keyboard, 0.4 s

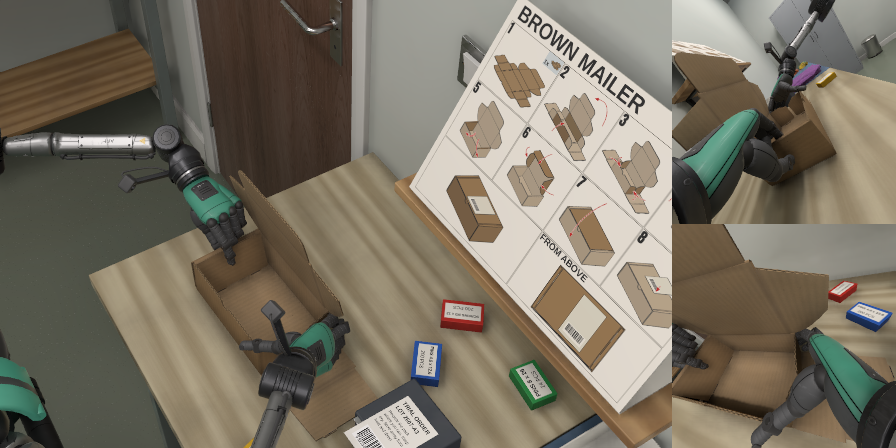R -83 1233 872, -48 63 61, 85 16 51, 96, tips 23 -33 110, 20 125 111, 3 125 111, -12 121 113, -28 117 92. L -196 1231 1031, 31 86 -40, -52 50 69, 6, tips 15 -33 123, 15 -63 125, 6 -45 62, -10 -43 56, -22 -42 51. Base. Camera 2083, 0 74 67, 100 1 0

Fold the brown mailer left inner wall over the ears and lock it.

R> thumb -1 -2 -1 middle 1 1 1 L> f3 x6 thumb 4 -24 -16 index 6 24 -17 middle 0 0 1
